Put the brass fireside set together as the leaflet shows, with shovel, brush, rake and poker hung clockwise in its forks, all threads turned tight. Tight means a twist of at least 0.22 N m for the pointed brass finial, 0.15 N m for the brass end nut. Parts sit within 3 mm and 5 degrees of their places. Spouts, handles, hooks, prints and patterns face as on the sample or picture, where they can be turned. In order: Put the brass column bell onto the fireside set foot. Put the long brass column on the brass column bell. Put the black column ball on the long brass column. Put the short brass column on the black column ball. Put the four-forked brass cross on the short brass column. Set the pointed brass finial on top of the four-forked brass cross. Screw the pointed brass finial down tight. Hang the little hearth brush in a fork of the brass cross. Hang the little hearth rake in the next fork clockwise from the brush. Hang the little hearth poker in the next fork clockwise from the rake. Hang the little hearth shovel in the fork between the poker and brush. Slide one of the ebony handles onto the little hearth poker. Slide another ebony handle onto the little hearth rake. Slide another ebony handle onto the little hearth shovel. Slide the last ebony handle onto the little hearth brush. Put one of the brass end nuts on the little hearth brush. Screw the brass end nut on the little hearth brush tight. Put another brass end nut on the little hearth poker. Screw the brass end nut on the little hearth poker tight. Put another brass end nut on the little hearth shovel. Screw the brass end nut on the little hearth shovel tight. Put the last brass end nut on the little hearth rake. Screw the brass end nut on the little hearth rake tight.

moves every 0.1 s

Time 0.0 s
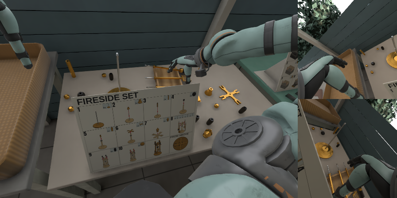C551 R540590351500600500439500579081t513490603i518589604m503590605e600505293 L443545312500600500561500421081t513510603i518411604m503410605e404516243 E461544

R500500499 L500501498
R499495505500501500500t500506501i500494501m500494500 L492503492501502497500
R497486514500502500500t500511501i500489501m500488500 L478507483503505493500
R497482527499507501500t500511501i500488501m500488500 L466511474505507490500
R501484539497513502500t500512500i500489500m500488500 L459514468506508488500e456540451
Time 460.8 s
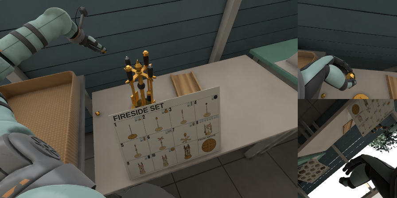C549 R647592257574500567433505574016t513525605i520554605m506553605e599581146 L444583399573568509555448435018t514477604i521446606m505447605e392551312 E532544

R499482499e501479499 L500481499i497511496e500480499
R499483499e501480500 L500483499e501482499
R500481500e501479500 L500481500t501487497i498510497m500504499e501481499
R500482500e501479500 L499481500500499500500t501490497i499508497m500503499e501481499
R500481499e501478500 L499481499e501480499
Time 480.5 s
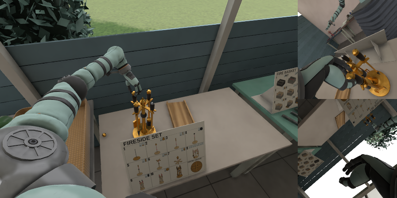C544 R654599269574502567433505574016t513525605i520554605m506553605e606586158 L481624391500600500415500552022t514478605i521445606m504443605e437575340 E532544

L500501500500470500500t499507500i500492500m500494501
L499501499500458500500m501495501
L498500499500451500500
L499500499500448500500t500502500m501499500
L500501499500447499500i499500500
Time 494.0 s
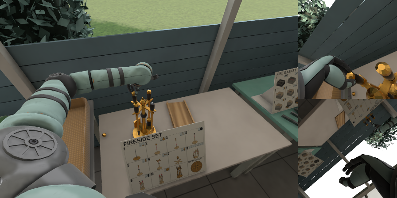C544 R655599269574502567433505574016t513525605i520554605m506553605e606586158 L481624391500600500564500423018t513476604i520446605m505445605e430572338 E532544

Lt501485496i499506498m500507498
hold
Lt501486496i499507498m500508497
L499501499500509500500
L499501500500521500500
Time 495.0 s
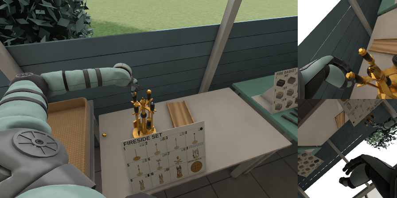C544 R655599269574501567433505574016t513525605i520554605m506553605e606586158 L481624391499600499469499405016t514475604i520446605m505446605e413567331 E532544

L499502500499551499500
L499502500500550499500
L499501500500549499500
L500501501500550499500
L500501500500553499500
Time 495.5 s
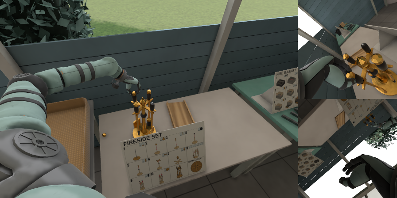C544 R655599269574501567433505574016t513525605i520554605m506553605e606586158 L481624391499600500405499469016t514475604i520447605m505446605e412567331 E532544

L500501500499555499500
L501501500499555499500
L502501499500550499500t499489497i500505499m500505498
L501500499500539500500t500499500i500501500m500501500
L501500498499526501500t500501500i500499500m500499500
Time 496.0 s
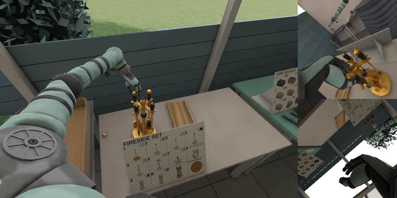C544 R654599269574502567433505574016t513525605i520554605m506553605e606586158 L481624391501600500413501549017t515476605i520446605m505445605e434573339 E532544

L501501499500512501500t500501500i499498500m500499500
L500501499500498501500t499501500i500498500m500498500
L499501499500485500500t499502500i500497500m500497500
L499501499500471500500t499507500i500494500m500493500
L499501500500457500500t498507500e453496483
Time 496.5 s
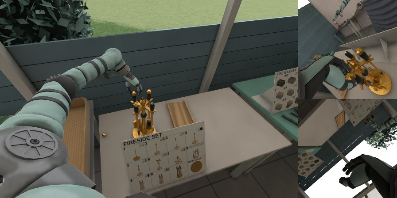C544 R655599269574502567433505574016t513525605i520554605m506553605e606586158 L481624391499600500404499529028t514481605i520441605m505440605e430573338 E532544

L499501499500449500500t499504500i500496500
L499501499500446500500t499501500
L499500499500447499500
L499501499500450499500
L500501499500452499500
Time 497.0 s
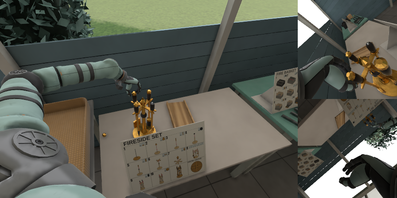C544 R655599269574501567433505574016t513525605i520554605m506553605e606586158 L481624391499600499422498437034t513484605i520438605m505437605e411564330 E532544

L501501499500452499500
L501501499501451500500
L500500501501449500500
L499499501501446500500t500496500i500502500m500502500
L499500501501445501500t500493500i500505500m500505500
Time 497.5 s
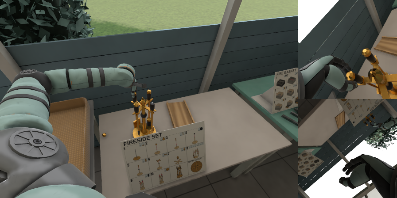C544 R655599269574501567433505574016t513525605i520554605m506553605e606586158 L481624391501600499507499400031t513482605i520439605m505438605e415566333 E532544

L500501501501446501500
L500501500501455501500t500494500i500505500m500505500
L500500500500467501500t500495500i500505500m500505500
L499501499499482501500t500500499i500505500m500505500
L499501499i500499500m500505500
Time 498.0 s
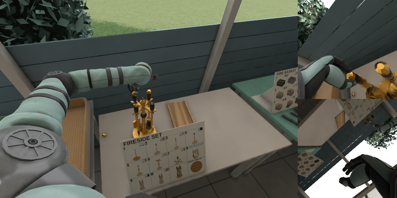C544 R654599269574502567433505574016t513525605i520554605m506553605e606586158 L481624391500600500563500422020t513478605i520445606m505445606e429571339 E532544

L499501500500499501500t501491498i500503499m500502499
Lt502482495i499506498m500504497
Lt501482495i499507498
Lt501485496m500506498
L499500499i499508498
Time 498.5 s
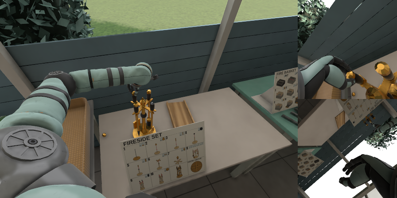C544 R654599269574502567433505574016t513525605i520554605m506553605e606586158 L481624391500600500563500422017t513474604i520445605m505445605e430571339 E532544

L499500499500501500500
L499500500500510500500t502485495i499509497m499507497
L500500500500522500500
L499501499500536500500t502484495
L499501499500548499500
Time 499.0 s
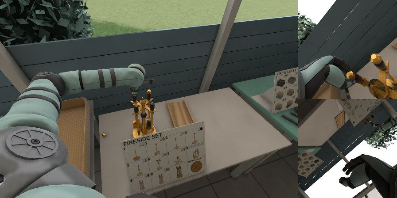C544 R654599269574502567433505574016t513525605i520554605m506553605e606586158 L481624391500600500526500404016t513474604i520445605m505446605e423570336 E532544

L499500500500554499500t502482494i498510497m500507497e466483485
L499500500500555500500t502480493i498511497
L499501500499553500500
L500501500499550499500
L500501500500549499500
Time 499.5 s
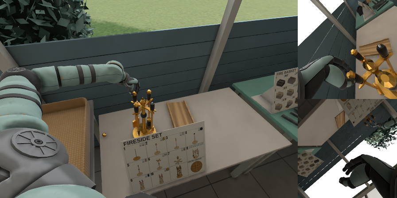C544 R655599269574501567433505574016t513525605i520554605m506553605e606586158 L481624391499600499434498425016t513474604i520444605m505446604e410562330 E532544

L499501501500547499500
L500500501500548499500
L501500501499551499500
L501500500499554499500
L501500499499555499500
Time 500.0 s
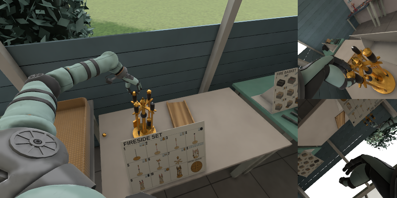C544 R655599269574501567433505574016t513525605i520554605m506553605e606586158 L481624391499600500400499500016t513474604i520444605m505446604e419570334 E532544

L502500499500550499500t500489497i499507498m500504499
L502500498500539500500t500499500i500501500m500501500
L501500498500526501500t500501500i500499500m500499500
L500500498499512501500t500501500i500498500m500498500
L500500499499498500500t500501500i500498500m500498500
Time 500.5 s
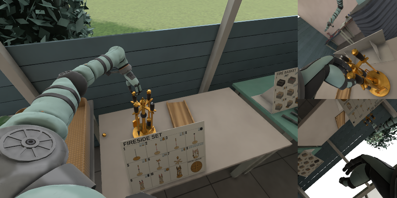C544 R654599269574502567433505574016t513525605i520554605m506553605e606586158 L481624391500600500418500558021t514477605i520443605m505445605e438572341 E532544

L499501499500485500500t500502500i500497500m500497500
L498501499500471501500t500508499i500494500m500493500
L498501499500458500500t499508499i500496500
L499500499500451500500t499505500m501496500e452489481
L499500499500448500500
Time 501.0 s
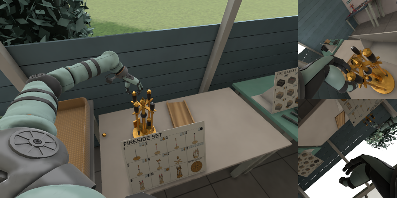C544 R655598269574501567433505574016t513525605i520554605m506553605e606586158 L481624391498600500400498492034t513484604i520438606m505438605e420570335 E532544

L500501499501448499500
L500501499501450499500
L500501499500452499500
L501501499500453499500
L500500500501452499500t500495500i500504500m500502500
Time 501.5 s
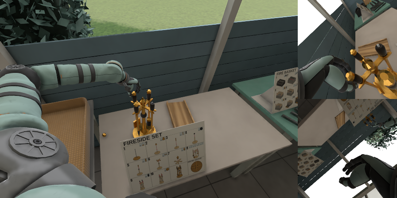C544 R655598269574501567433505574016t513525605i520554605m506553605e606586158 L481624391499600499446498416034t513484605i520438606m506438605e410560331 E532544

L500500501501450500500t500493500i500506500m500505500
L500500501501450500500i500506500
L500500501501458500500t500494500i500506500m500505500
L499500501501469501500t500495500i500506500m500505500
L499500500501483501500t500498500i500506500m500505500
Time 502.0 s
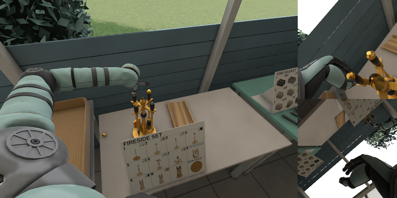C544 R654598269574502567433505574016t513525605i520554605m506553605e606586158 L481624391500600500514500401020t512477605i521445606m506444605e418565335 E532544

Lt501495498i499503499m500501499
Lt501487496i498505498m500504498
Lt502479493i498508497m499507497
Lt502482494
Lt501487496i499508498m500506498
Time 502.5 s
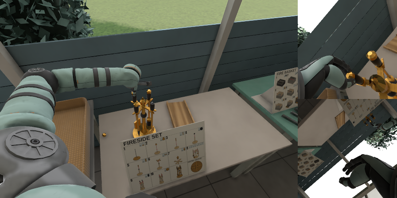C544 R655598269574501567433505574016t513525605i520554605m506553605e606586158 L481624391500600501518501402017t513475604i520446606m505444605e419566335 E532544

hold
hold
L499501500499511500500
L499501500499524500500
L499501499499536500500t501486496i499508497m499507497
L499502499499547500500t501484495i499509497m499508497
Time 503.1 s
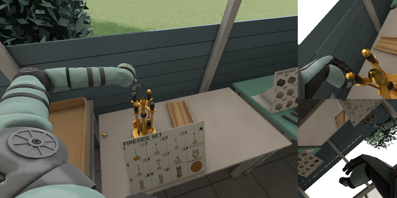C544 R654598269574501567433505574016t513525605i520554605m506553605e606586158 L481624391499600499486499401017t513475604i520447606m505445605e414564333 E532544

L499502499499550499500t501482494i498509497m500509497
L499501499499549499500t501481493i498509497
L499501500500547499500
L499501501500546499500
L499501501500547499500
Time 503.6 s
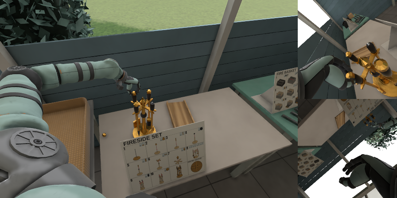C544 R654598269574501567433505574016t513525605i520554605m506553605e606586158 L481624391498600499414498450016t513475604i520447605m506445605e411562331 E532544

L500501500500551499500
L500501500499553499500
L501501500499553499500
L501500500500547499500t500491497i499505498m500505498
L501500499500537500500t499500500i500501500m500501500
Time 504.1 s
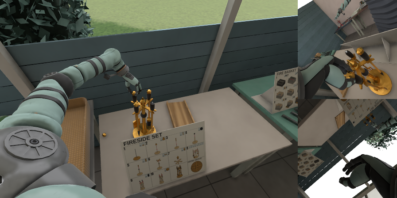C544 R655598269574502567433505574016t513525605i520554605m506553605e606586158 L481624391500600499405500532016t514474604i520447605m506445605e431571339 E532544

L501500499500524500500t500501500i500499500m500499500
Lt500501500i500498500m500498500
L500501499500497501500t499501500i500498500m500497500
L499501499500485501500t499502500i500497500m500497500
L499501499500471500500t499507500i500492500m500494500e464497490
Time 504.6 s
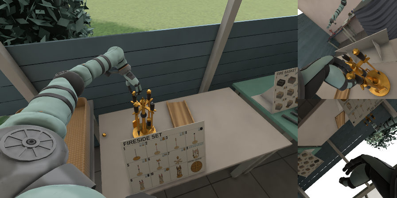C544 R654598269574502567433505574016t513525605i520554605m506553605e606586158 L481624391499600500413500549022t514478604i521444606m506442605e434571340 E532544

L499500499500458500500m500496500
L499501499500451500500
L499501499500449500500
L499501499500450500500
L500500499501451500500
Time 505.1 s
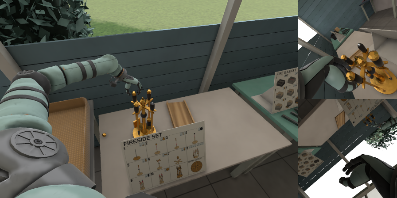C544 R655598269574501567433505574016t513525605i520554605m506553605e606586158 L481624391498600499404498472034t513484604i521437605m506438605e413564332 E532544

L500501499501453499500
L501501499501455499500
L500500500500455500500
L500500501501452500500
L500500501501451500500
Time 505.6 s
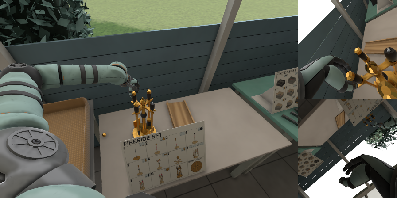C544 R655598269574501567433505574016t513525605i520554605m506553605e606586158 L481625391499600498468498405034t513484604i521437605m506438605e413560332 E532544

L500500501501459500500
L500500501501470501500
L499500501501484501500
hold
L499501499500499500500
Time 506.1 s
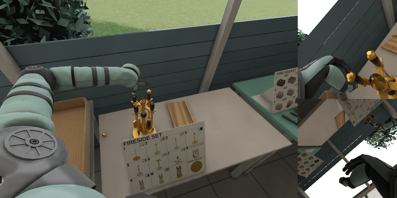C544 R654599269574502567433505574016t513525605i520554605m506553605e606586158 L481624391500600500514500401034t513484604i521437605m506438605e419564335 E532544

hold
hold
L499502500500488500500
L499502500500477500500t500497500i499503500m500503500e516502508
L500501500500484500500t500495500i499506500m500505500
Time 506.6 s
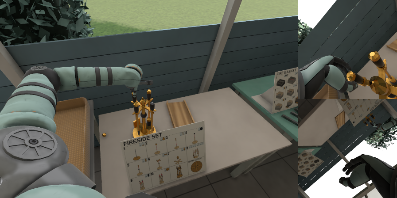C544 R655598269574501567433505574016t513525605i520554605m506553605e606586158 L481624391500600500531500405033t513484604i520438605m506438605e422564337 E532544

Lt500495500
Lt500495500i500506500m500505500
L499501499500501500500t500496500i500506500m500505500
Lt499496500i500506500m500505500
Lt499500500i500501500m499500500
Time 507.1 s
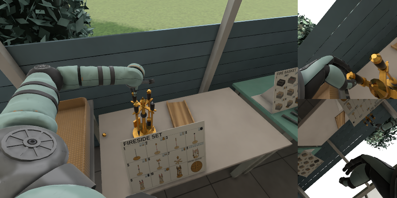C544 R655598269574501567433505574016t513525605i520554605m506553605e606586158 L481624391500600500534500406020t513478605i520446606m506445605e423564337 E532544

Lt500492498i500503499m499503499
Lt501484495i499507497m499506497
Lt502480493i499510496m500509496
Lm500509496
Lt502481494i498510497m500510496
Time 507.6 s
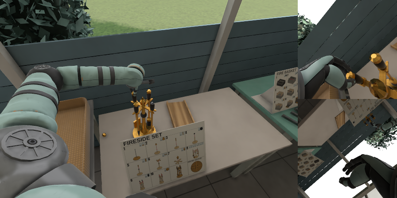C544 R654598269574502567433505574016t513525605i520554605m506553605e606586158 L481624391500600500534500406016t513475604i521447605m505446605e423564337 E532544

L500500500500501500500
L500500499500510501500
L499499499500522501500
L499499499500536500500
L499500499500547499500
